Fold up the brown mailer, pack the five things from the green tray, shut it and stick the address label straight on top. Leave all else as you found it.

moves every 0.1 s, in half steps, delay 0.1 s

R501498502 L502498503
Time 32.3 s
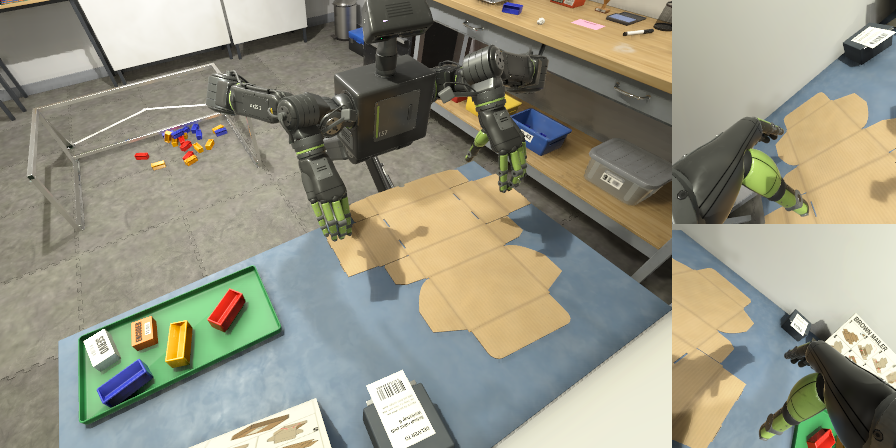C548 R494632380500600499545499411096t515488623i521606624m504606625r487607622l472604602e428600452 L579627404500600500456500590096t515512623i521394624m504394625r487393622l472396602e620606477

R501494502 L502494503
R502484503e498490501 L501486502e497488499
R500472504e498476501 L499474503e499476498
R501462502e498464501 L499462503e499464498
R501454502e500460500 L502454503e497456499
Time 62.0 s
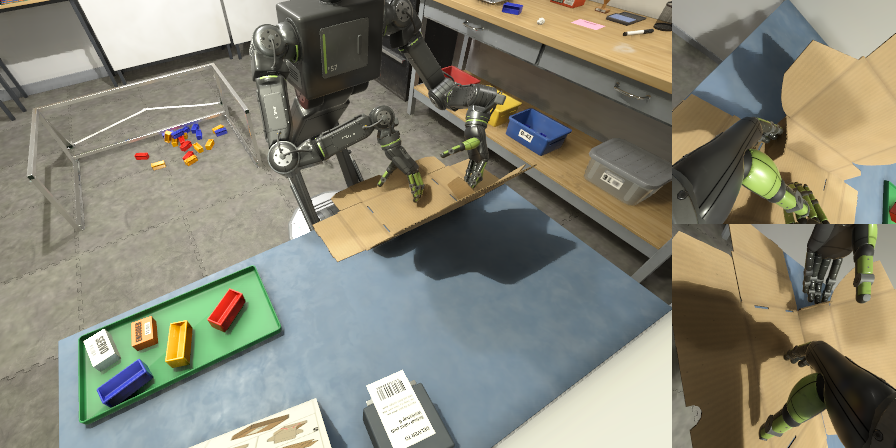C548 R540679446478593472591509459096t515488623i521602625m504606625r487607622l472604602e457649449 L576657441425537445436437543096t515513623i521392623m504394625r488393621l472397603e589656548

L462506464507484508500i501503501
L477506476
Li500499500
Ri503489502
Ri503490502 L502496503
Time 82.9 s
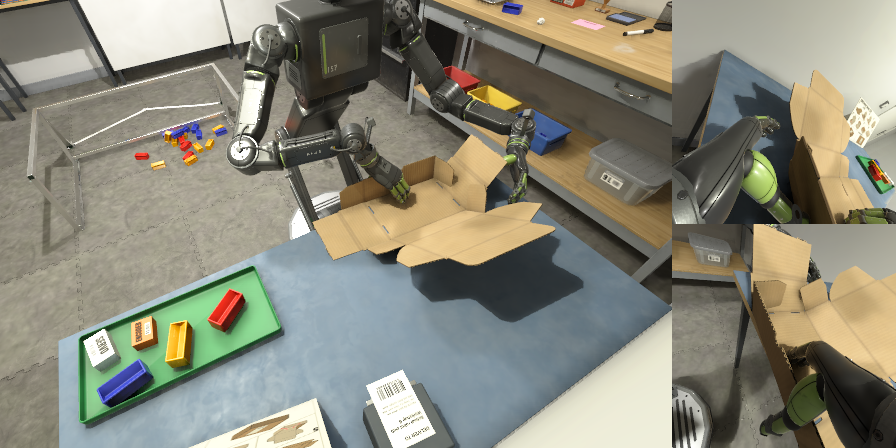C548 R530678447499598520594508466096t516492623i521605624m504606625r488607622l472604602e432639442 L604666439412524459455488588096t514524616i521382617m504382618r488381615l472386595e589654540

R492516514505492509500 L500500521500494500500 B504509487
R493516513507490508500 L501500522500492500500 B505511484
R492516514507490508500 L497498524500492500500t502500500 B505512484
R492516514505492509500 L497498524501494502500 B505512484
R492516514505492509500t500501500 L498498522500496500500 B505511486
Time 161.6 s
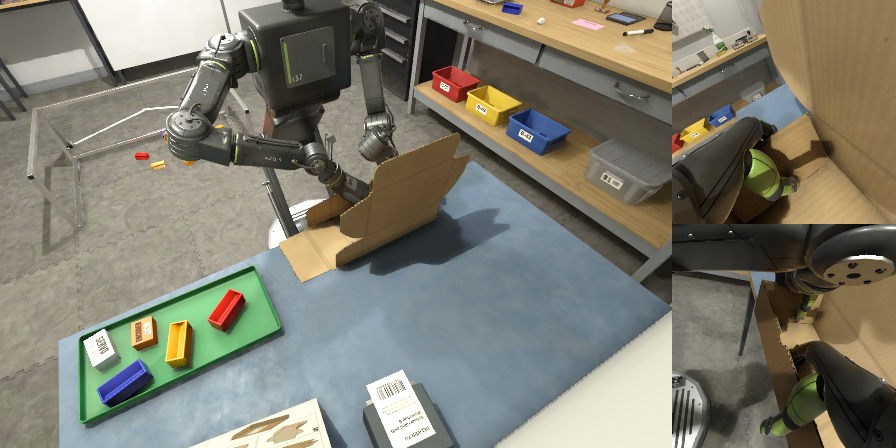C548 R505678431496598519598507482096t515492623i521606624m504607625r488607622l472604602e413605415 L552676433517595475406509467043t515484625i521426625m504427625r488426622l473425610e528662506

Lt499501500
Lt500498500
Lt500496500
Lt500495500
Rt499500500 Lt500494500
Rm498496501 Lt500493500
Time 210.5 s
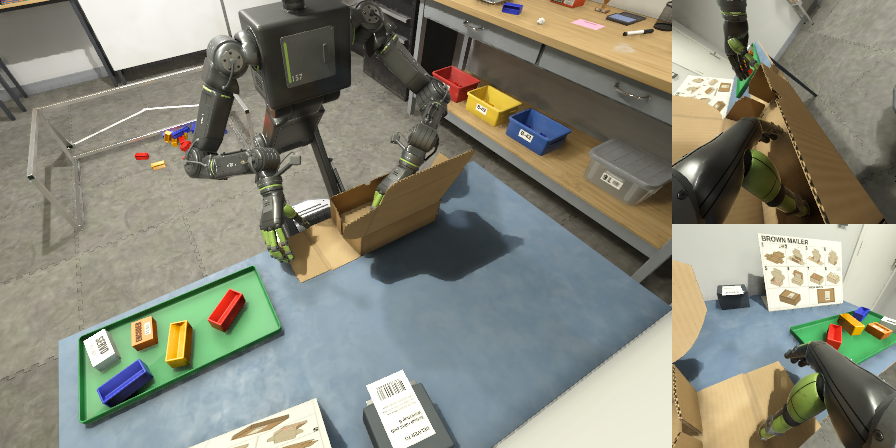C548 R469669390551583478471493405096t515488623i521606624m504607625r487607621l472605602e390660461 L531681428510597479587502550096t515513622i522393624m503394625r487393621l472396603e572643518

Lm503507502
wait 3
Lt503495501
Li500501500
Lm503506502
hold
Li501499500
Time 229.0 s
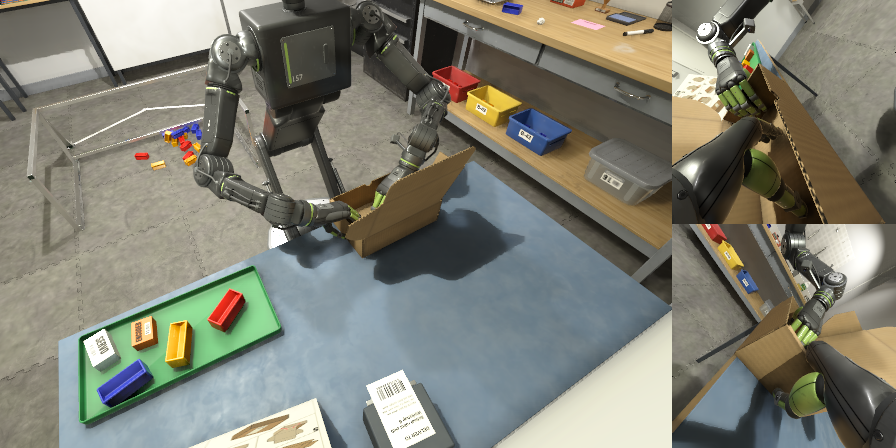C548 R500677404544589488576470558016t516534623i523566625m504565625r488564621l472568609e406652440 L532682428510597479586502551096t512513623i519395624m502393625r487393621l472396603e572644518

R505490497495502519500t501493501i499504500
R511464496491504525500t500491502i499505500m500504501r500505501l500503500
R511432499492506523500i498502500
R504416503494506517500t499497500i499499500
R501412502495504516500t499499500
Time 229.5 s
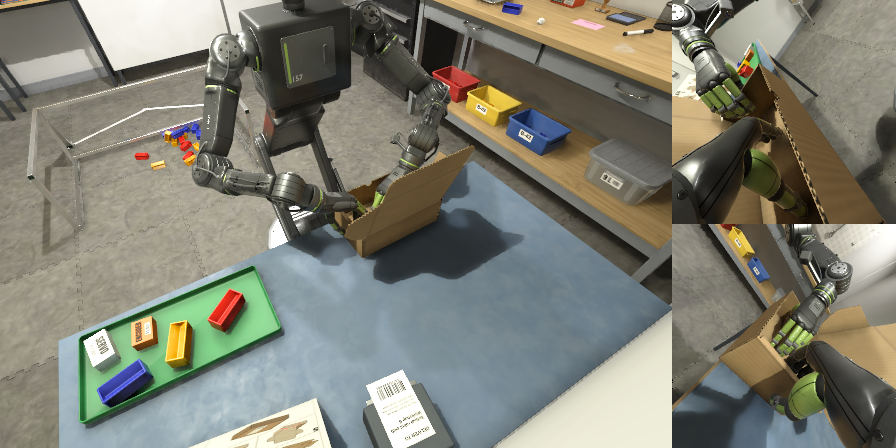C548 R501668403528594481582487556030t516525624i521571625m504569626r488570622l472572609e409646434 L531682428509597479586503551096t513513622i519395624m502393625r487393621l472396603e572644518

R493412492506504510500t499490500i500508500m500509500r500509500l500509500
R473410472525504495500t499479500i500521500m500521500r500518500l501517500
R456410454541504484500t500469500i500530500m500531500r500529500l500524496
R449410446550506479500t500473499i500526499m500526500l501518494
R460412444555510476500t500484498i500515498m500516499r500514499l500514494
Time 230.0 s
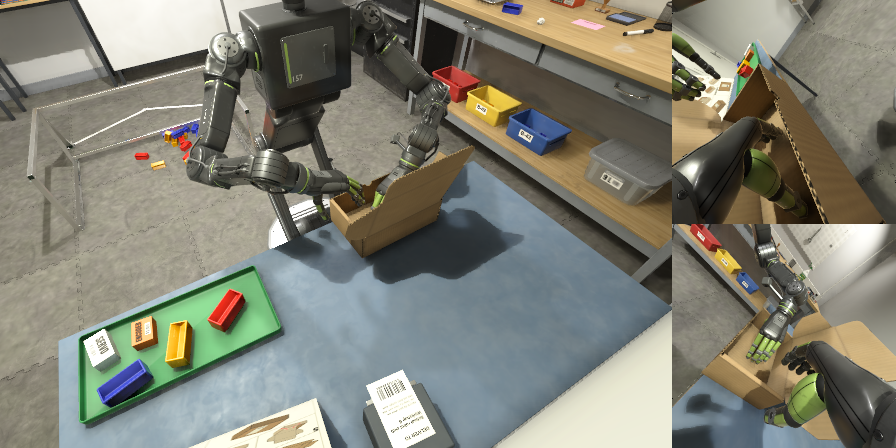C548 R495644397529596499584475549083t515498625i521597626m504596626r488595623l472595607e411636426 L531682428509597479586502551096t513513623i519395624m502393625r487393621l472396603e572644518

R481420442560520476500r500509499
R502428442564530478500
R516438443563536481500
R528446443561538482500l499502499
R535450444561540482500e520494496
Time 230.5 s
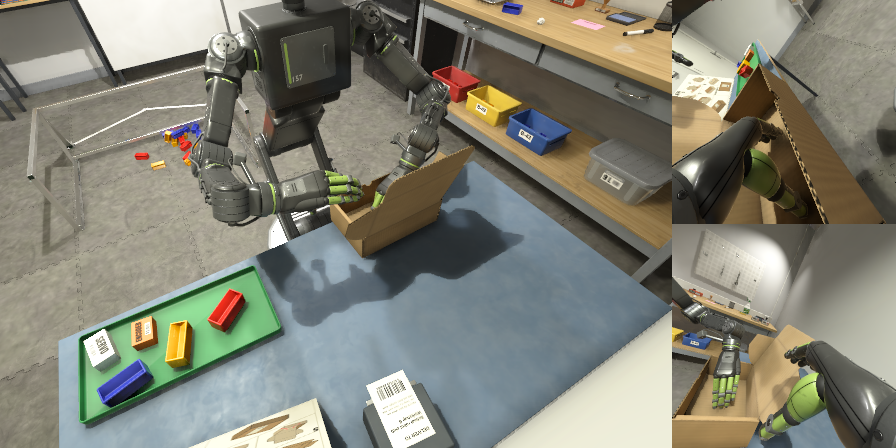C548 R494623382553575539581441504096t515488623i521606624m504606625r488607621l473603603e417629422 L531682428509597479586503551096t513513622i519395624m502393625r487393621l472396603e572644518

R546456443556536485500
R563472436542528488500
R574488448524518494500
R571504488
R563514522
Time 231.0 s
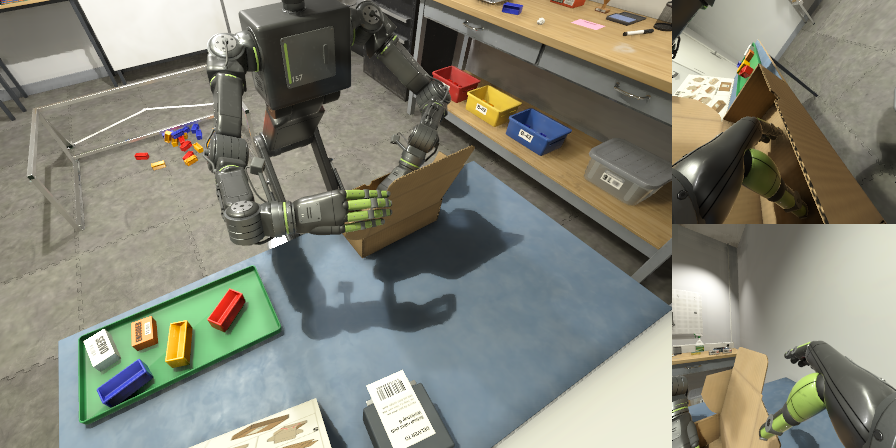C548 R509614368571550549570440461096t515488623i521606624m504606625r488607621l472604602e429622419 L531682428509597479586503551096t513513622i519395624m502393625r487393621l472396603e572644518

R557518537
R557518537
R556516535500500500500
R548512533494496497500
R528504526477486492500
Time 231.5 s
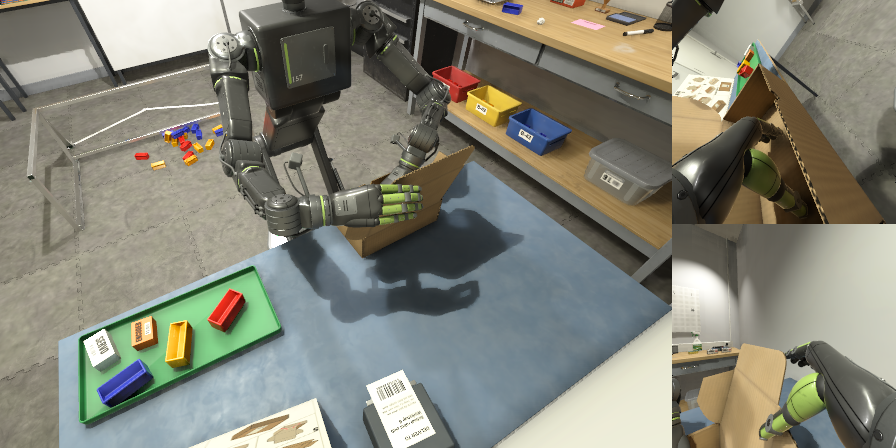C548 R524619377571551549570439462096t515488623i521606624m504606625r488607621l472604602e436628423 L532682428509597479586503551096t513513622i519395624m502393625r487393621l472396603e572644518

R509494520463478486500
R498490522457478480500
R492492527456480479500
R490494528456482479500
R489496529455482481500
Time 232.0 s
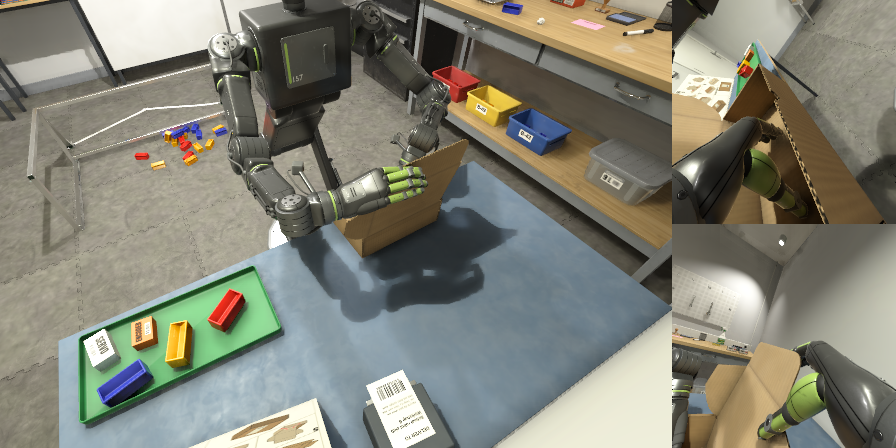C548 R526618383571556542563422498096t518487623i521606624m504606625r488607621l472604602e441626423 L531682428509597479586503551096t513513622i519395624m502393625r487393621l472396603e572644518

R490500531455480484500e496496497
R488504532453476489500t493501500
R488508532452476497500t490500500i502498501
R489510534451476502500t488499499
R487514535453474510500t486497498
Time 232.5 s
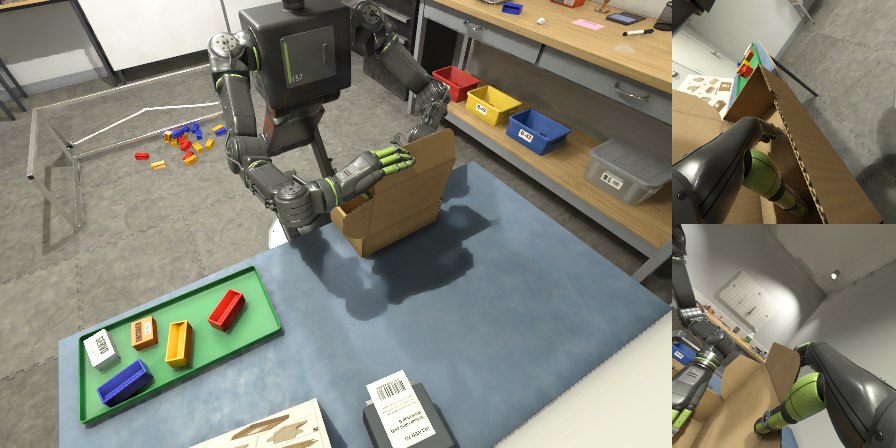C548 R522618391570564531551425541096t523491624i520607624m504606625r488607621l472604602e440625423 L531682428509597479586503551096t513513622i519395624m502393625r487393621l472396603e572643518

R484514534456478520500t485496498
R485512531461488533500t485494497i503498501
R484512529466500542500t487493496i504498501
R483514528470508544500t490493496
R487514526472516541500i503497501
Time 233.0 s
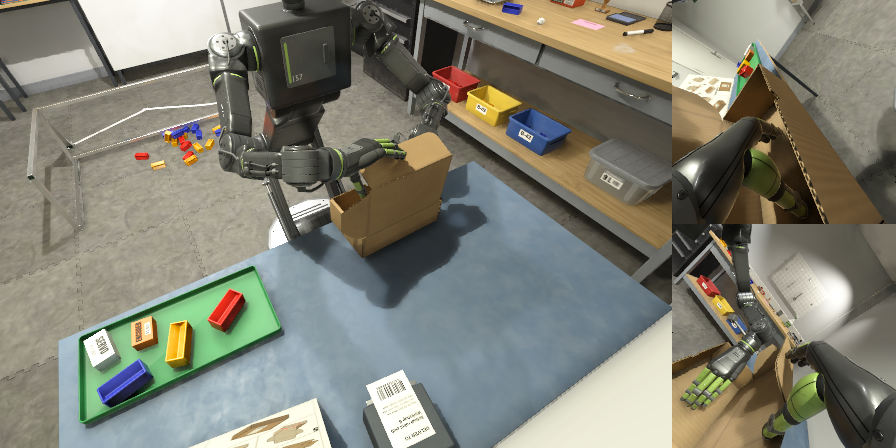C548 R517622399548587512560457567096t510488623i521607624m504606625r488607621l472604602e436623421 L531682428509597479586503551096t513513622i519395624m502393625r487393621l472396603e572643518

R493510520470526533500t498497498
R496508514466534526500t504501501
R497508511464534522500t507503502
R498508508469530519500t506503502i499498500e478488494
R497506504483518511500i499499500
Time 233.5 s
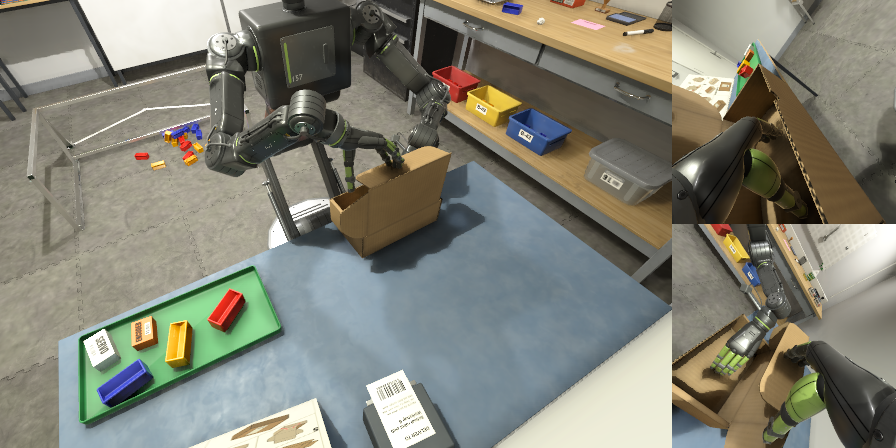C548 R514624402523594477583493556096t511487622i523604625m504608625r488607621l472604602e429622420 L532682428509597479586503551096t513513622i519395624m502393625r487393621l472396603e572643518

R497506499494506506500t502500501i498502500m501497501
Rt502500500m501496501
R484500495505504504500m501494502
R446486489513510507500t501500500
R418476479526520511500m502493502
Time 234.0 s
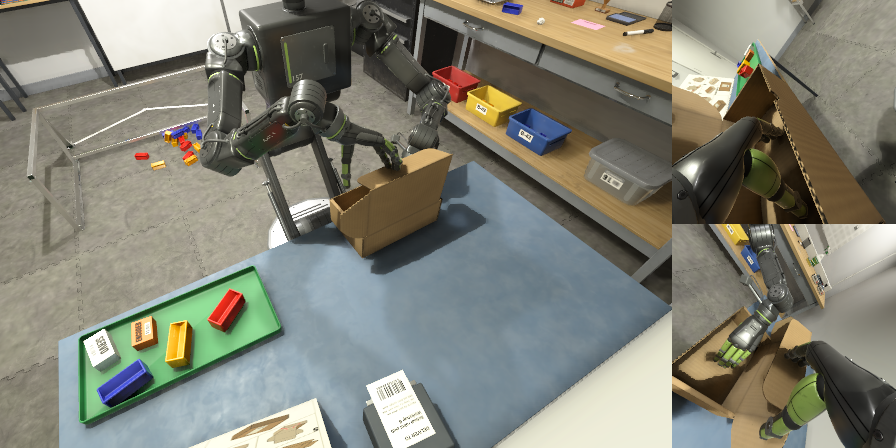C548 R512624401519595474586497551096t515488623i521606624m503609625r488607621l472604602e427621419 L532682428509597479586503551096t513513623i519395624m502393625r487393621l472396603e572643518

R417484466544534514500
R427496456555542517500
R434506452561544519500
R436510451561546519500m499496500
R436512451561546519500
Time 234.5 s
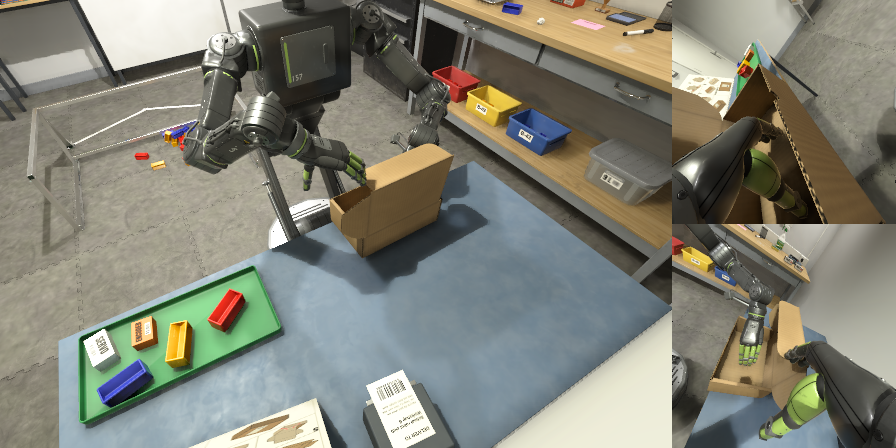C548 R491621393504599514598493518096t515488623i521606624m505604626r488607621l472604602e418617417 L532682428509597479586503551096t513513623i519395624m502393625r487393621l472396603e572643518

R446508461552538515500m499502499
R471502482528522510500m499504499
R494498497
R503498501m500502500
hold
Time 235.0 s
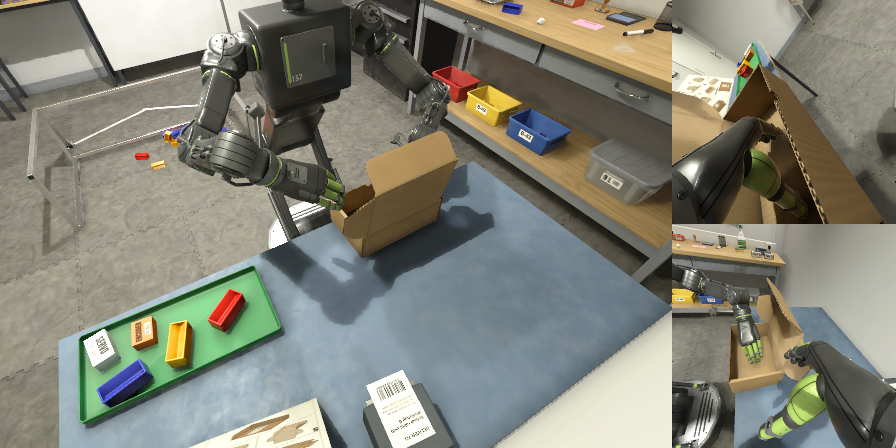C548 R482623387502591542600500494096t515488623i521606624m504606625r488607621l472604602e416615417 L531682428509597479586503551096t513513622i519395624m502393625r487393621l472396603e572643518

hold
hold
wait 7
R500508491515528494500
R497516481531556490500
R492520477536566487500
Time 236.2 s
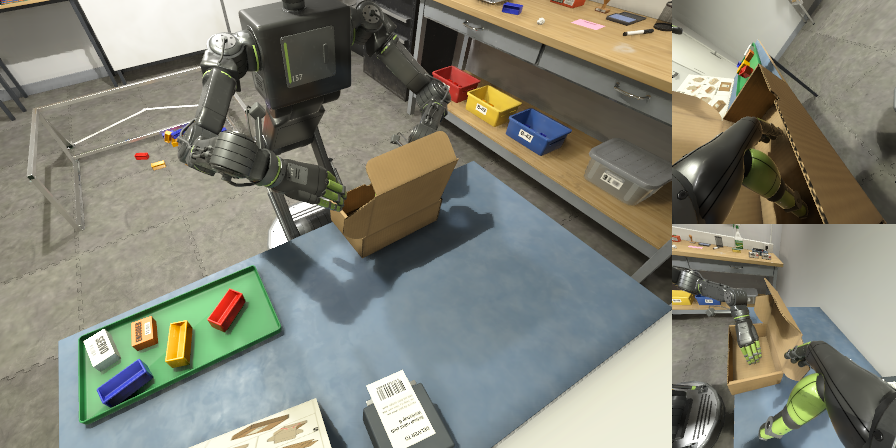C548 R483623386507589545599499487096t515488623i521606624m504607625r488607621l472604602e415616417 L532682428509597479586503551096t513513622i519395624m502393625r487393621l472396603e572643518

R495520478536566487500
R497522479536566487500
R500524479534568488500e443542534
R504528477535568490500
R511536475534562488500
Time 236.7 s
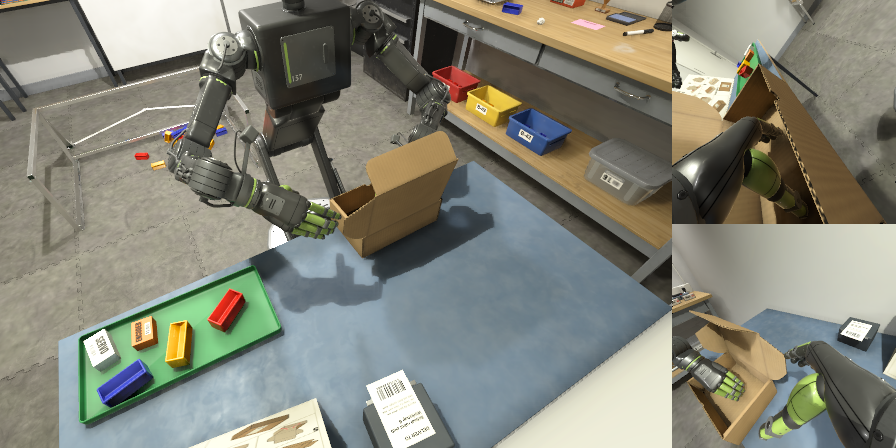C548 R483628380549568554573502431096t515488623i521606624m504607625r488607621l472604602e401629425 L531682428509597479586503551096t513513622i519395624m502393625r487393621l472396603e572643518

R530554467526546490500
R548566467515528494500
R557548491508514498500
R557522524
R554504539
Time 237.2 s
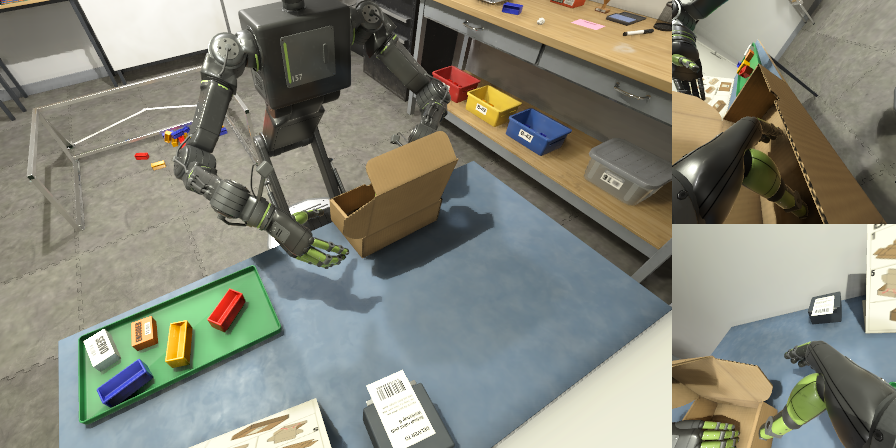C548 R493641373572553545544515411096t515488623i521606624m504607625r488607621l472604602e402638430 L531682428509597479586503551096t513513622i519395624m502393625r487393621l472396603e572643518

R545502544
R514494550499500503500
R479488557
R463484562500502504500
R468486566504504507500
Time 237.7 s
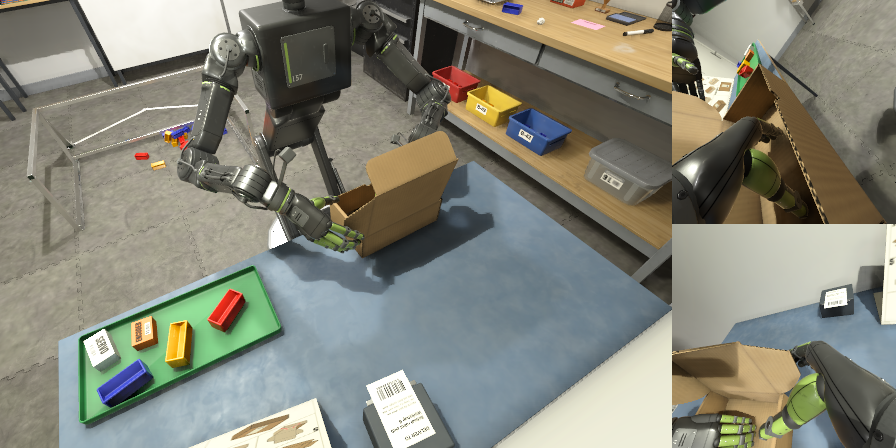C548 R499641385572554544543515411096t515488623i521606624m504607625r488607621l472604602e399641433 L531682428509597479586503551096t513513622i519395624m502393625r487393621l472396603e572643518

R479488569503508510500
R492490573501510511500
R509490575496510514500
R528490571493508516500
R549486560493508516500m500498500
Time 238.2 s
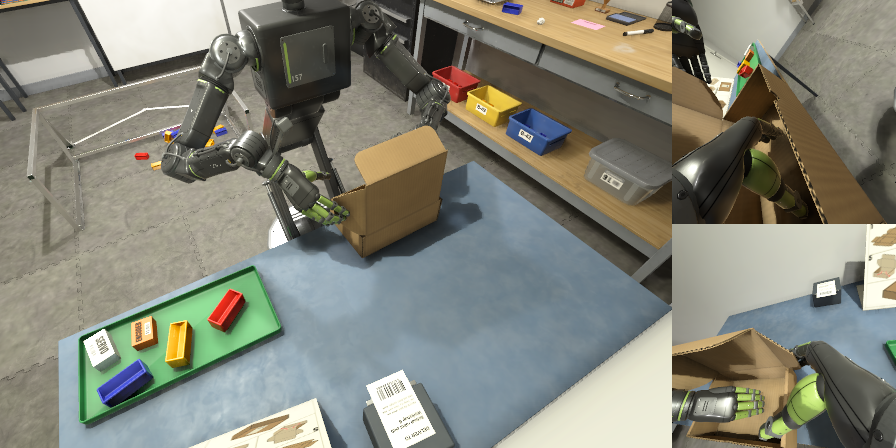C548 R494639403570560538534519408096t515488623i520609623m504608625r488607621l472604602e389640437 L531682428509597479586503551096t513513622i519395624m502394625r487393621l472396603e572643518

R564484545492512514500i502495502m500499500
R573484528489514513500i502494502
R577486515491514512500i503493502
R577490498492514511500i503494502
R574496482494514510500
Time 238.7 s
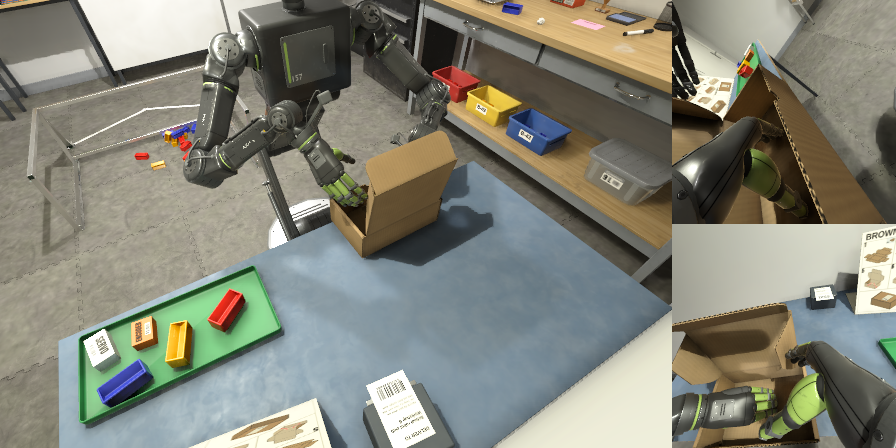C548 R509636413566571524519515403096t515488623i520605624m504606625r488607621l472604602e408641431 L531682428509597479586503551096t513513622i519395624m502393625r487393621l472396603e572643518

R570502470493514508500
R565510464494512510500i501500500
R557518459495512512500
R550524454495512516500e559476490
R544532455496512518500i500500499e553476493
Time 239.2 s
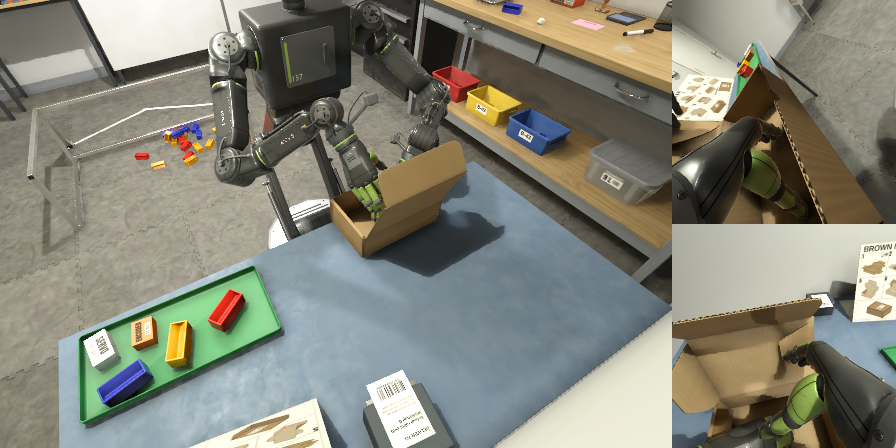C548 R526638404561578512505511401096t515488623i522601625m504606625r488607621l472604602e430638428 L532682428509597479586503551096t513513622i519395624m502393625r487393621l472396603e572643518

R538542458496512518500i500499500
R533554465499510519500i499501500
R527560474500508516500i499503500
R515542485500504512500i499504499
hold
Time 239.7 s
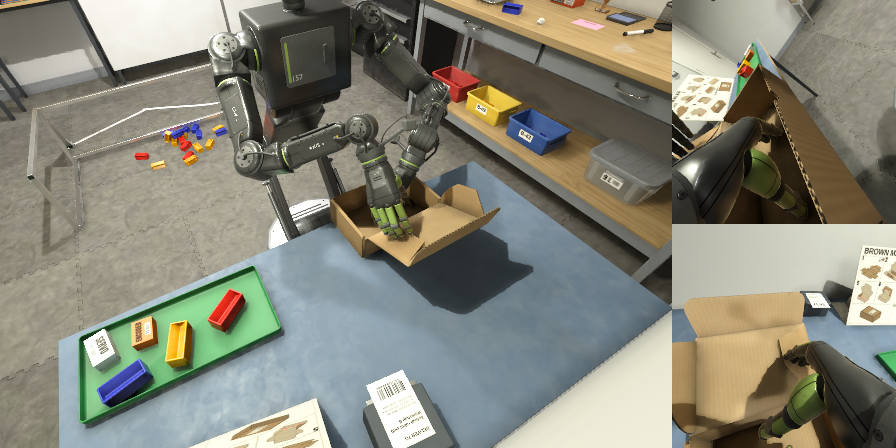C548 R536649393548588504493508401096t515488623i521603625m504606625r488607621l472604602e443634428 L532682428509597479586503551096t513513622i519395624m502393625r487393621l472396603e572644518

hold
Rm500501501
hold
R497494504501500497500
R480462522499498487500
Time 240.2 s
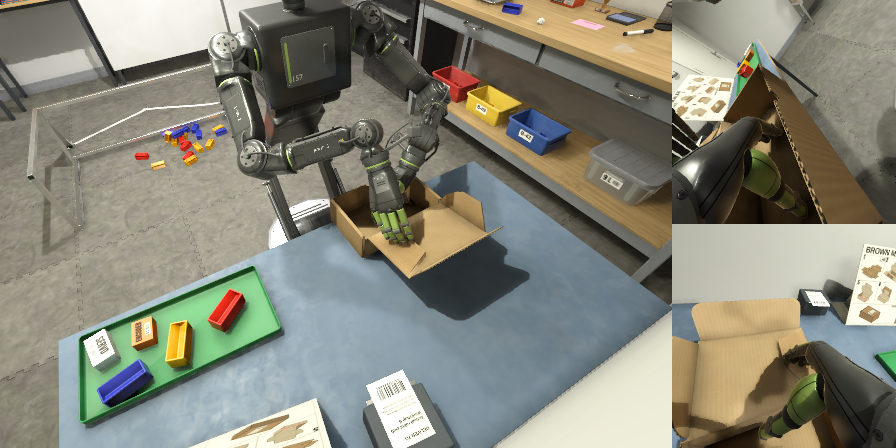C548 R536651393546589503493507401096t515488623i521606624m504606626r488607621l472604602e444634429 L532682428509597479586503551096t513513622i519395624m502393625r487393621l472396603e572644518

R458428539501494477500
R428424535503482476500e410510486
R405440518502470478500e381504484
R392464491503464485500
R396484473503464489500m500499499
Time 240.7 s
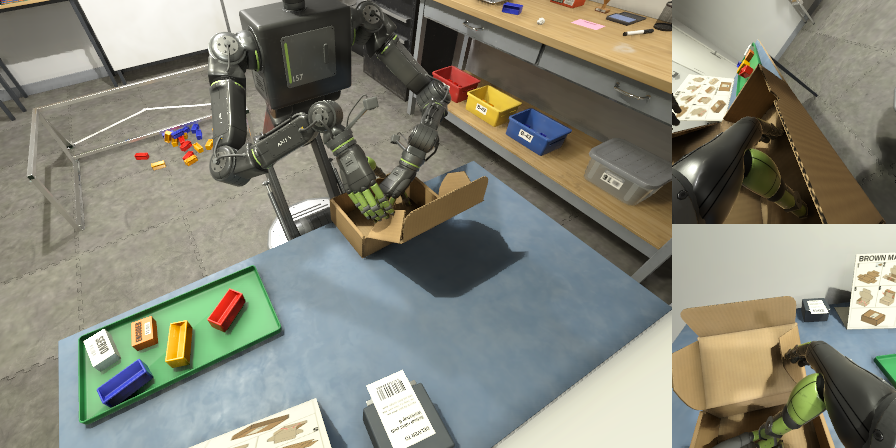C548 R520636400560579512509508401096t515488623i521606624m504607626r488607621l472604602e426636426 L532682428509597479586503551096t513513622i519395624m502393625r487393621l472396603e572644518

R433492478503476494500
R475496491
hold
R503498501
hold
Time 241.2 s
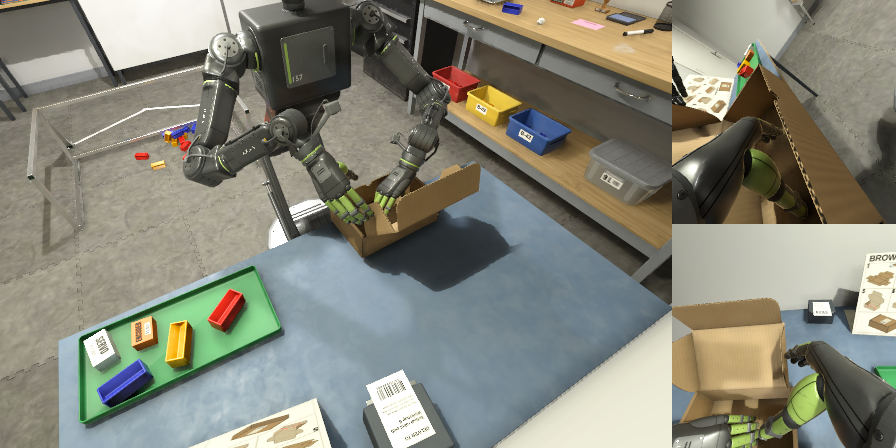C548 R509635396560577522523509403096t515488623i521606624m504606625r488607621l472604602e409635426 L532682428509597479586503551096t513513622i519395624m502393625r487393621l472396603e572644518

hold
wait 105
R459500479 L502498508t502498501
R415500458498498501500 L501476506506494499500t502494502i502506501m502505500r500506500l500505503
R391500460494488506500 L493474492498458505500t502489501i502510501m501512500r500512500l500508504
R388500475486476512500 L485482481489418513500t501484504i500506502m500504501r500506500l500503502
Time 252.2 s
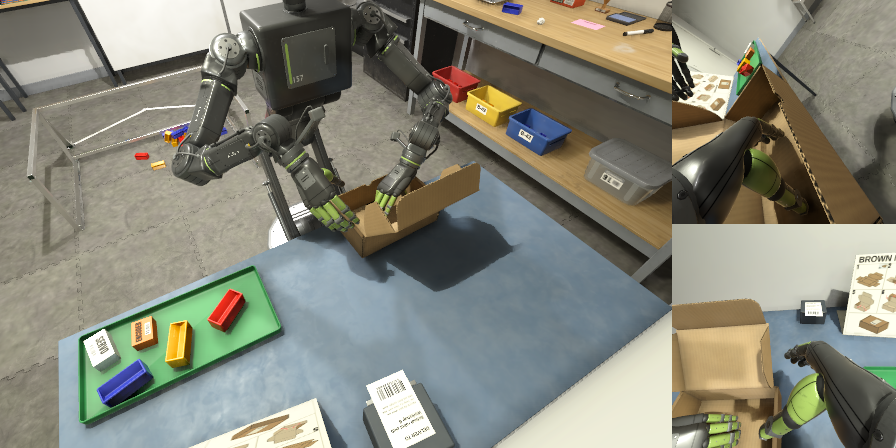C548 R497635390559577522525508403096t515488623i521606624m504606625r488607621l472604602e402634427 L532679428510598482583502555095t514509624i521401626m504397625r487397621l472399604e573643518

R390504495478464519500 L481492478485400518500t501465502i499516501m500509501r500505500l500503501e449560524
R391508510472452524500 L482492476483396519500t500499499i500499499m500504500e420574512
R395512517470446528500 L481492474483396519500t500511497i501497497l500501500
R395512517469444531500 L483494473483396519500t500516498i501491497l500500501e386564481
R394512520469444531500 L484492475483394519500t501488500i500500499m500505500e392540462
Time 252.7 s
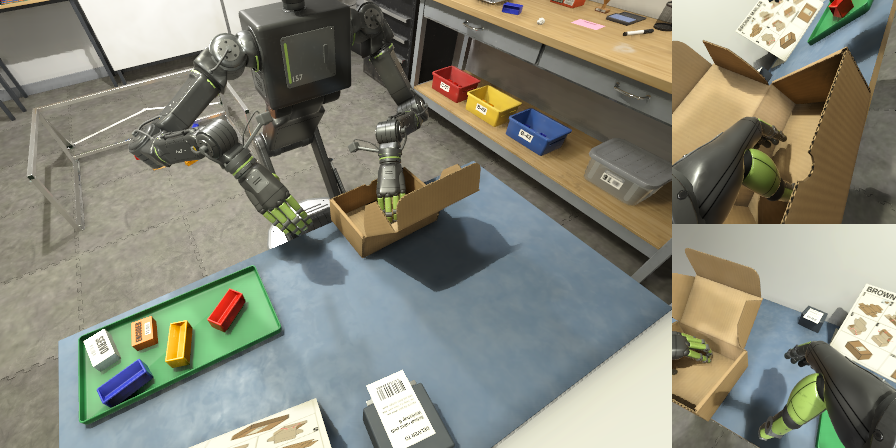C548 R467638390533592520560497420096t515488623i521606624m504606625r488607621l472604602e377624434 L527677421511597479505520598077t515498625i521408627m504406626r487405621l472404606e557658521

R394512522468444529500 L488492475485400518500t500501499i500498499m500500499e396522453
R395514524468444529500 L500492470490438510500t500492500i500504500m500502500
R402512522470448528500 L514496467497476502500t500509499i500499499m500497500
R442506514481468520500 L525498463t500506499
R482500505493488508500 L529498457500502500500
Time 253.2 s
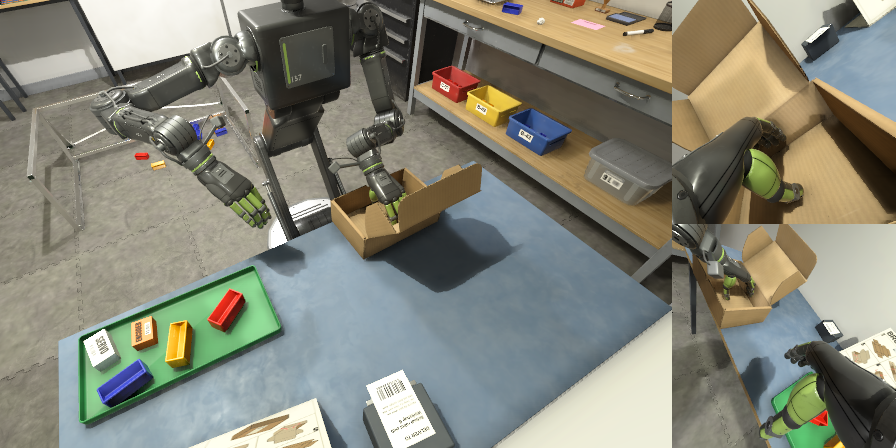C548 R438642394501600501591499458096t515488623i521606624m504606625r488607621l472604602e357606446 L527676413514597478449526582074t515496625i521408626m504408625r487405621l472404606e537663511

L534498442i500499500m500498500
L540498432t500501500
L541496429497502499500
L539496430
L538496437498502501500e508458452
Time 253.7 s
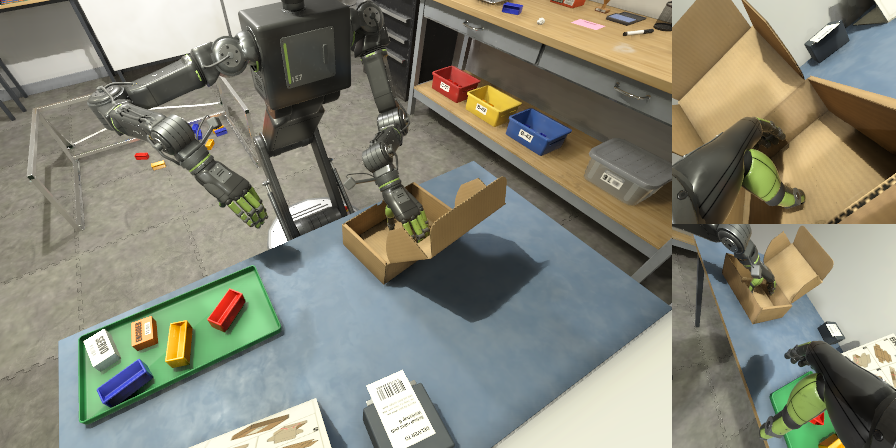C548 R438643394500600500592500460096t515488623i521606624m504606625r488607621l472604602e356603447 L537677396513597478451526583080t515501624i521406626m504406625r487405621l472404606e539656501

L533496445e508458457
L529496457e510462465
L517488472e515466473
L501448502e519480489
L486406528499502498500e522490502
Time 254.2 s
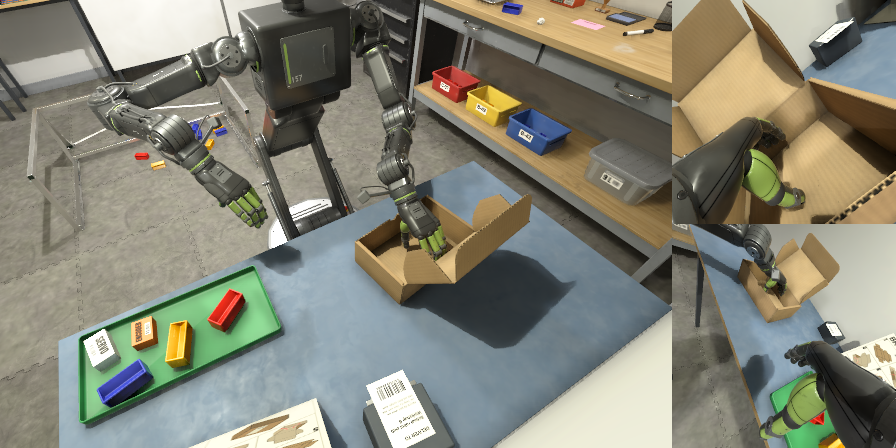C548 R438643394500600500592500460096t515488623i521606624m504606625r488607621l472604602e356603448 L544675384513597478451525584080t515501624i521406626m504406625r487405621l472404606e541645490

L488390548500504500500
L501396559501508502500
L535424572503518501500e569494537
L566454582504528500500e592496563
L586474589505534502500e595498580
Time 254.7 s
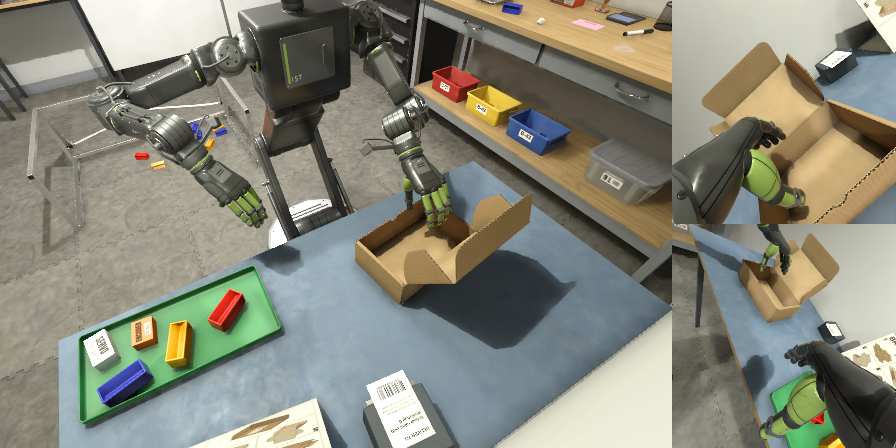C548 R437643394500600500592500460096t515488623i521606624m504606625r488607621l472604602e356603448 L547651398511597477460526588080t515501624i521406626m504405625r487405621l472404606e552644495

L589482590506536503500e585496588
L589484590505534502500e578488592
L587486591504532500500
L584490593503526501500
L580494595504522503500
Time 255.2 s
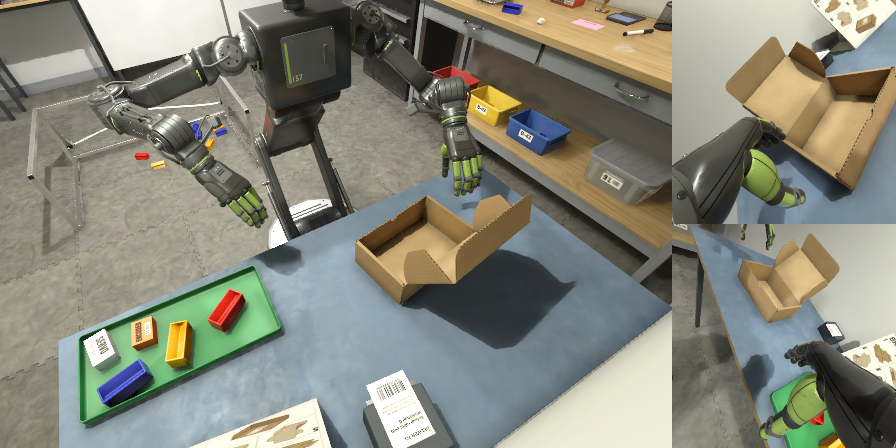C548 R438643394500600500592500460096t515488623i521606624m504606625r488607621l472604602e356603448 L569647421504598479489522597080t515501624i521406626m504405625r487405621l472404606e574641519

L578496599504518503500
L579498600503514501500
L576498600503512501500
R499498503 L575498598503512501500
L575500598503512501500
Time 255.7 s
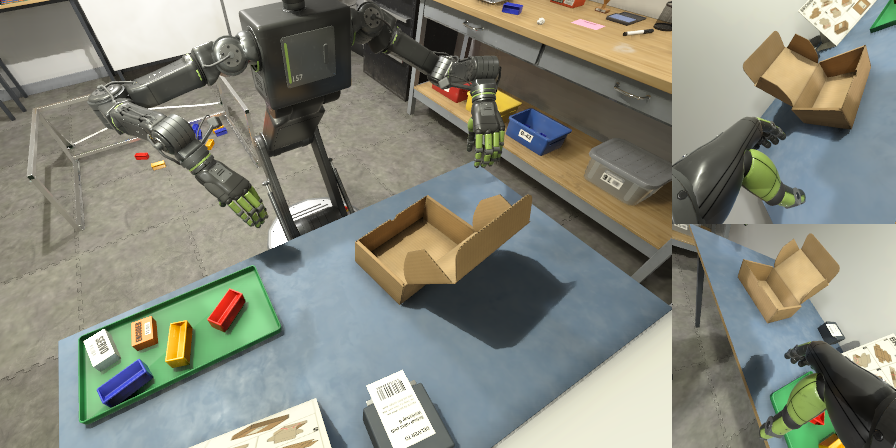C548 R438643394500600500592500460096t515488623i521606624m504606625r488607621l472604602e356603448 L590646448500598480503520598080t515501624i521406626m504405625r487405621l472404606e585635546

L575500598503514501500
L575498598503514501500e501470572
L574498596501512502500e497474561
L572500597503512501500e496476550
L568498590503512501500
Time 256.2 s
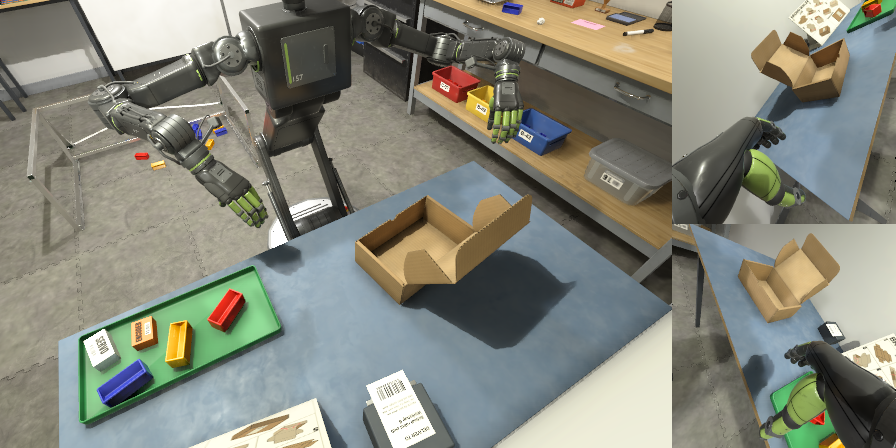C548 R438643394500600500592500460096t515488623i521606624m504606625r488607621l472604602e356603448 L610647474497598482514519597080t515501624i521406626m504405625r487405621l472404606e586627568

L541498557502508499500
L514500522502504499500
hold
hold
hold
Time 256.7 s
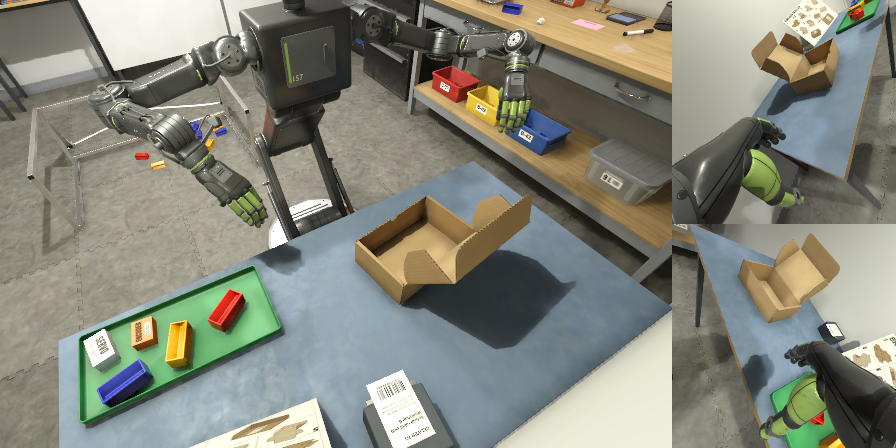C548 R438643394500600500592500460096t515488623i521606624m504606625r488607621l472604602e356603448 L617647484497598483519518596080t515501624i521406626m504405625r487405621l472404606e585624573

hold
R497496504
L496500500
R497498502
hold
hold
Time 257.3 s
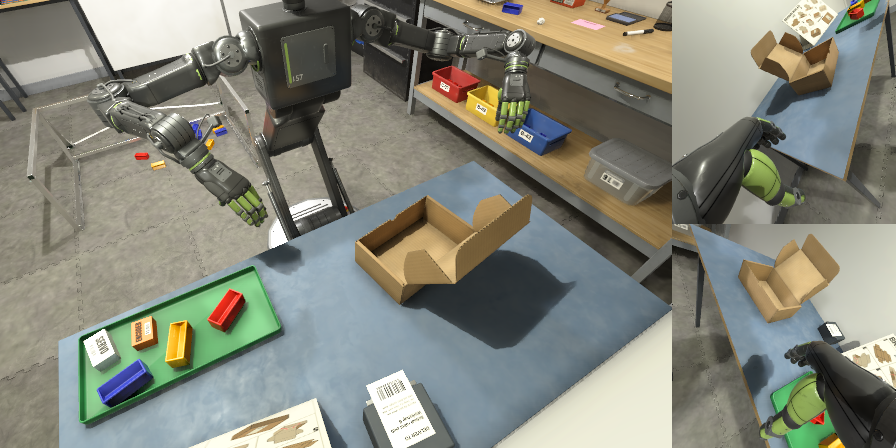C548 R437642394500600500592500460096t515488623i521606624m504606625r488607621l472604602e356603448 L617647484497598483519517597080t515501624i521406626m504405625r487405621l472404606e585624573

hold
hold
B504497500
B513490501
B524480502
B533472502
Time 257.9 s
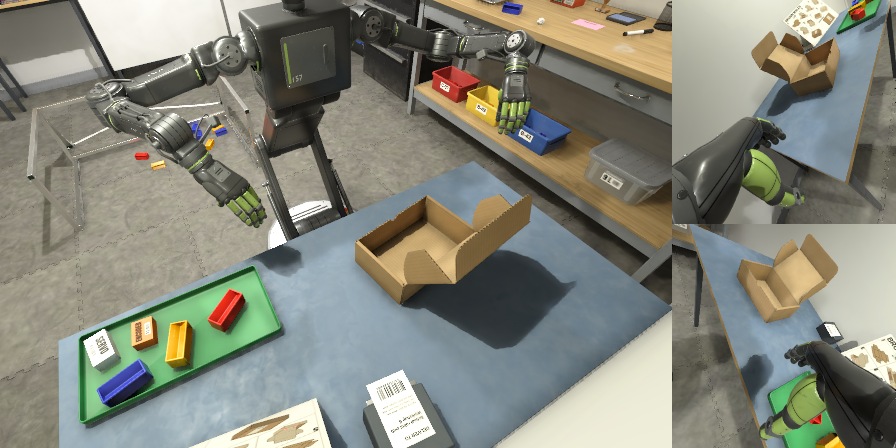C548 R437641392500600499592500460096t515488623i521606624m504606625r488607621l472604602e355602445 L617647481497598482519518596080t515501624i521406626m504405625r487405621l472404606e585624570

B541466503
B546463503
B546462503
B544464503
B539468503
